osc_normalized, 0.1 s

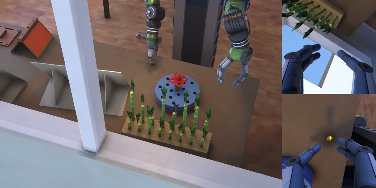R 248 -126 69, 0 0 -100, -99 -17 0, 38, tips 0 -28 145, 12 27 147, -12 27 147. L 562 324 380, 55 -12 -83, -34 87 -35, 40, tips 0 29 145, 12 -28 147, -12 -28 147. Base. Camera 1700 464 1602, -59 -27 -76, -39 92 -2

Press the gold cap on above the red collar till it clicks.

[-0.001, -0.001, -0.067, 0.000, 0.000, 0.000, 0.49, 0.000, 0.000, -0.006, 0.000, 0.000, -0.006, 0.000, 0.000, 0.000, 0.000, 0.000, 0.000, 0.000, 0.000, 0.000, 0.37, 0.000, 0.000, 0.000, 0.000, 0.000, 0.000, 0.000, 0.000, 0.000, 0.000, 0.000, 0.000]
